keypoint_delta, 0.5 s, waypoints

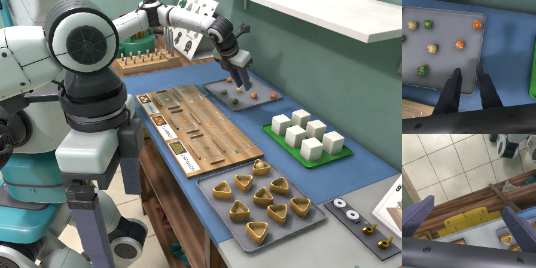R -116 355 323, 0 100 0, 9 0 100, 128. L 148 516 1105, 35 87 35, 70 0 -72, 28. Base. Camera 616, -1 55 84, 100 1 0

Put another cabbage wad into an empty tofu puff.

R500500500500499500500500500 L495543625501500501501499501
